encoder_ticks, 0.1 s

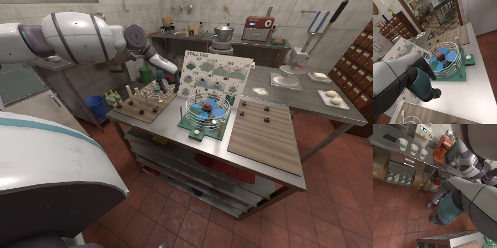R joints 166 53 -135 89 -46 116 33, 620 -439 284, 0 0 -100, -100 9 0, 36, tips 21 30 153, 30 86 155, 6 86 155. L joints 78 102 -47 112 118 -53 -34, 566 526 171, 2 -1 -100, -77 64 -2, 17, tips 21 -32 153, 23 -84 155, 9 -54 93. Torso joints 363. Base. Head 45 45. Camera 215 57 496, 50 50 -70, 71 -71 0
3940,2656,509,3064,1525,3362,2419,36,21,30,153,30,86,155,6,86,155,2931,3209,1516,3324,3387,1446,1661,17,21,-32,153,23,-84,155,9,-54,93,363,0,0,2048,2559,2556

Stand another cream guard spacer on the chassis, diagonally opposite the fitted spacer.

3940,2655,509,3064,1525,3362,2419,36,21,30,153,30,86,155,6,86,155,2939,3231,1488,3262,3447,1421,1564,17,21,-32,153,23,-85,155,9,-54,93,363,0,0,2048,2557,2556
